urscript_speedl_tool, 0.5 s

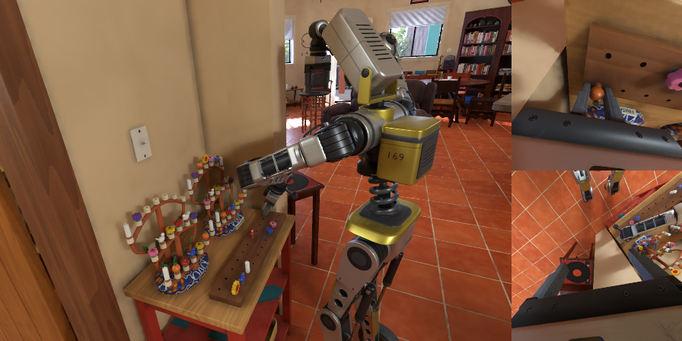R 240 127 1142, 0 100 0, -72 0 -69, 110. L 12 657 1105, -39 91 15, -36 0 -93, 25. Base. Camera 1456, -2 38 92, 100 6 0

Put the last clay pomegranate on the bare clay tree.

speedl(in_tool([0.000, 0.000, 0.000, 0.00, 0.00, 0.00]), a=5) # right
rq_move(0) # right
speedl(in_tool([-0.044, 0.022, -0.074, 0.00, 0.00, 0.00]), a=5) # left
rq_move(204) # left
set_base([0.000, 0.000, 0.000])
